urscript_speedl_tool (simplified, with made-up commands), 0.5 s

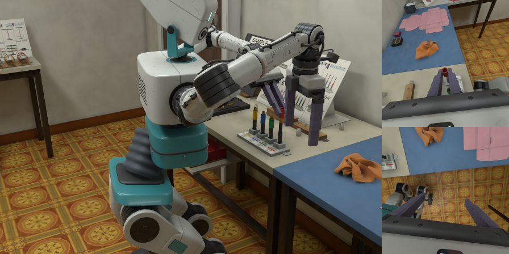R 288 475 1092, 0 100 0, 25 0 -97, 128. L 315 564 1483, 34 71 -62, -88 0 -48, 18. Base. Camera 718, -1 39 92, 100 2 0

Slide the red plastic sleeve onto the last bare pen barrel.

right: speedl(in_tool([0.000, 0.000, 0.000, 0.00, 0.00, 0.00]), a=5)
right: rq_move(0)
left: speedl(in_tool([-0.015, 0.007, 0.021, 0.00, 0.00, 0.00]), a=5)
left: rq_move(255)
set_base([0.000, 0.000, 0.000])
